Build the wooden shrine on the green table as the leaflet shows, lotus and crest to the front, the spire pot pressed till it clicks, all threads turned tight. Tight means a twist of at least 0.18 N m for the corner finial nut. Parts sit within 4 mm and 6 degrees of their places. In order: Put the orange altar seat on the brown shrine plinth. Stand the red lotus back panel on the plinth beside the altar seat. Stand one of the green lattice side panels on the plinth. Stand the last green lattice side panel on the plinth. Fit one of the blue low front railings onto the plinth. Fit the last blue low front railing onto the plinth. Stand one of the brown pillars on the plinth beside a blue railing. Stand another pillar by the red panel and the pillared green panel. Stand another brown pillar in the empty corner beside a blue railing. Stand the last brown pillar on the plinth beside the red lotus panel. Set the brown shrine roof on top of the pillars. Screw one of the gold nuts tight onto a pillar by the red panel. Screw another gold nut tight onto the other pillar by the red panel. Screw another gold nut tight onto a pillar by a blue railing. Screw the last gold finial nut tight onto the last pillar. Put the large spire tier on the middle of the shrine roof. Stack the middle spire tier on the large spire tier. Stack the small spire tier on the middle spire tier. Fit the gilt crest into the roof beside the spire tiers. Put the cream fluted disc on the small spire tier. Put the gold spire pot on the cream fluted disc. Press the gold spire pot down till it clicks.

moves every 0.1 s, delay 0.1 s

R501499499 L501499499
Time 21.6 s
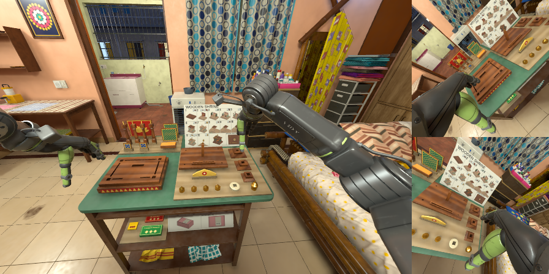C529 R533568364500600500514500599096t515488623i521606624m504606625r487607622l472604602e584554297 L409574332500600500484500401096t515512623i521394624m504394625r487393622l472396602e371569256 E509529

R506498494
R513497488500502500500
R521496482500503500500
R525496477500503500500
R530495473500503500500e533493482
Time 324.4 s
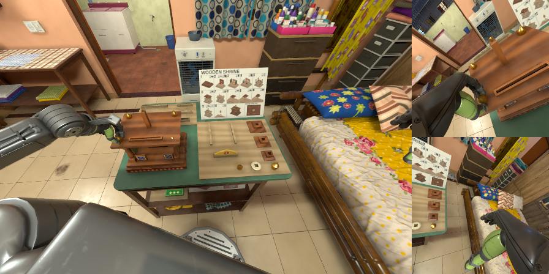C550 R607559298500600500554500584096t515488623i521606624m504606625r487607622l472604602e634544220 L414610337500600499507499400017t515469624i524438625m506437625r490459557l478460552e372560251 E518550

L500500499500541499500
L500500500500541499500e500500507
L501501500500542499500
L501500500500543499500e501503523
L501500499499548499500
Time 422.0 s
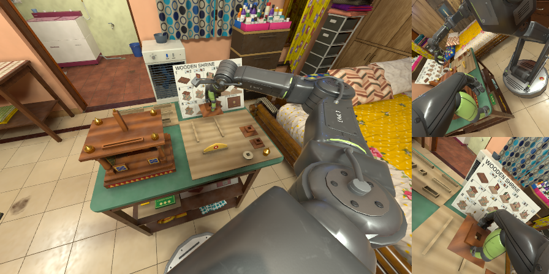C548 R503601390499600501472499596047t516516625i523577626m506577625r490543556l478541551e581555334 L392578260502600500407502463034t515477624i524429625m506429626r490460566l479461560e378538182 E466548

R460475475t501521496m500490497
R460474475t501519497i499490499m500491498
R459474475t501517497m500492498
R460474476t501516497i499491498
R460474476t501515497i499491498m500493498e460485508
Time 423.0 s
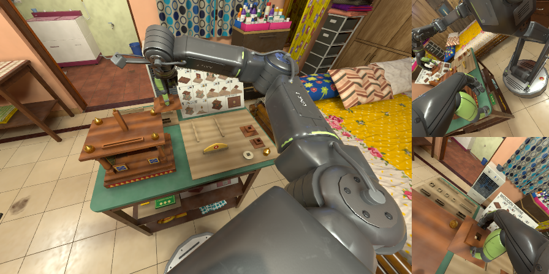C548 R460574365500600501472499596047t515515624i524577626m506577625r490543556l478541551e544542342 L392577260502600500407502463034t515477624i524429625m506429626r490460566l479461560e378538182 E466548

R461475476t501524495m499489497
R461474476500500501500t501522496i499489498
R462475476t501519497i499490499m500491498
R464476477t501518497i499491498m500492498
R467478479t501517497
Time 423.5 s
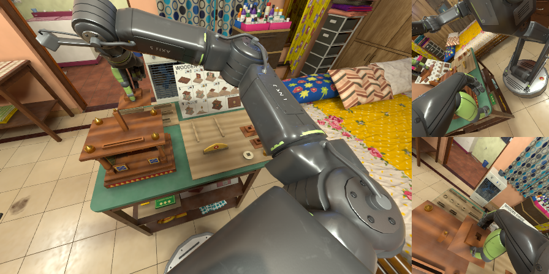C548 R439561352499600501472499596047t515515624i524577626m506577625r490543556l478541551e521533337 L392578260502600500407502463034t515477624i524429625m506429626r490460566l479461560e378538182 E466548

R473489483t501516498i499492499
R480505487t501518497i499491499
R489514493t502522496i499489499m500490498
R497515497i499489498
R501511500
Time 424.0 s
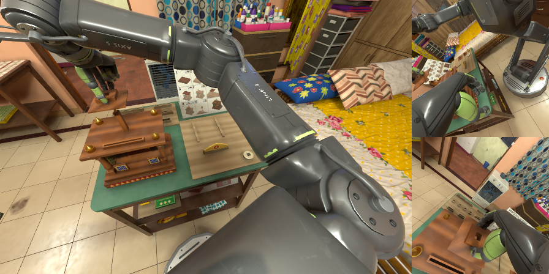C548 R425559344499600501472499596047t515515624i524577626m506577625r490543556l478541551e508530330 L393578260502600500407502463034t515477624i524429625m506429626r490460566l479461560e379538182 E466548

R502505500t502520496i499490498
hold
hold
hold
Rt501522496
hold
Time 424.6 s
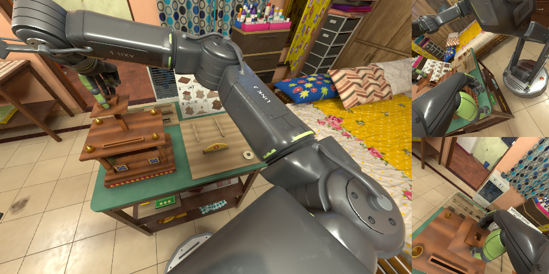C548 R425563343499600501472499596047t516515624i524577625m506577626r490543556l478541551e508532331 L393578260502600500407502463034t515477624i524429625m506429626r490460566l479461560e379538182 E466548

R502499500
hold
R503500500
R504500500
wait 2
Rt501521496
hold
R501503500500500499500
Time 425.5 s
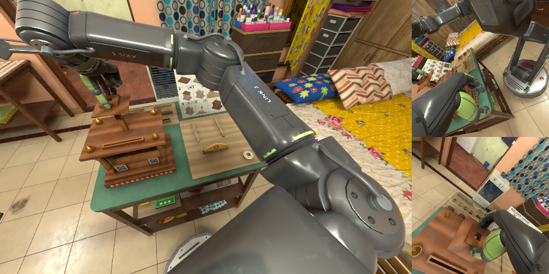C548 R426563344499600501472499596047t515515624i524577625m506577626r490543556l478541551e508532331 L393578260502600500407502463034t515477624i524429625m506429626r490460566l479461560e379538182 E466548

R501508500500500498500
R501511499
R501509499
R502508500
R502508500
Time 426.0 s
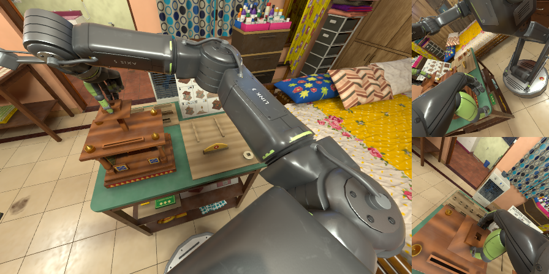C548 R425568344501600501472500596047t515515624i524577625m506577626r490543556l478541551e508534331 L393578260503600500407502463034t515477624i524429625m506429626r490460566l479461560e379538182 E466548

R502506500
hold
hold
hold
hold
R502506499
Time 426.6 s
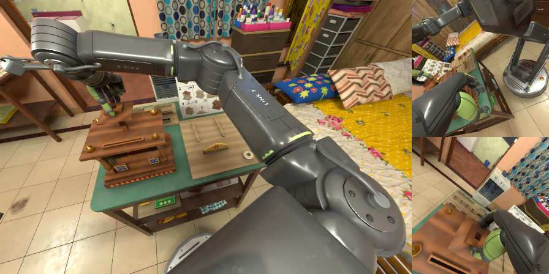C548 R425570344501600501472500596047t515515624i524577625m506577626r490543556l478541551e508536332 L393578260502600500407502463034t515477624i524429625m506429626r490460566l479461560e379538182 E466548

R502514499
R502519500
R502520500
R502520500e497515502
R502520500
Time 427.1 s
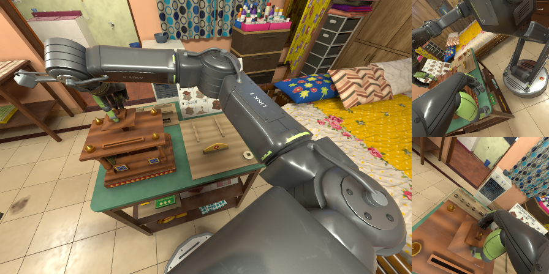C548 R426578344501600501472500596047t515515624i524577625m507577626r490543556l478541551e509539333 L393578260502600500407502463034t515477624i524429625m506429626r490460566l479461560e379538182 E466548

R502519500
R502519500
R502517499
R502514499
R502507500
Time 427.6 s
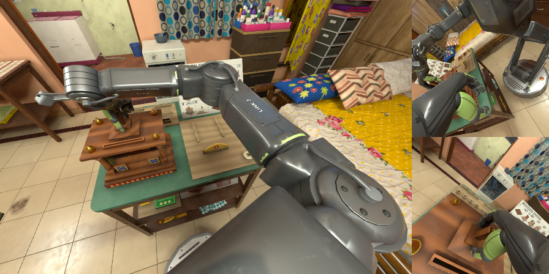C548 R426589344501600501472500596047t515515624i524577625m507577626r490543556l478541551e509546334 L393578260502600500407502463034t515477624i524429625m506429626r490460566l479461560e379538182 E466548

hold
hold
Rt501511499i500495500m499495499
R501499500t500499500i500499500m500499500
Rt500498500i500502500m500502500
R502497499t500496500i500504500m500504500
